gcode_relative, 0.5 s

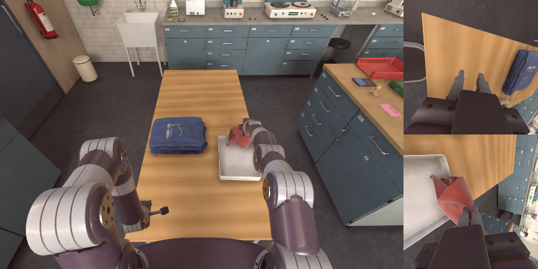R 765 -247 992, 70 -5 -71, 71 -1 71, 9. L 319 235 934, 47 8 -88, 88 -1 47, 31. Base. Head 0 48. Camera 23 0 1758, 67 0 -74, 0 -100 0

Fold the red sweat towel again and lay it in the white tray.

T1 G91 G1 X-26.8 Y2.0 Z-5.9 A0.1 B0.5 C-0.1 S5.2
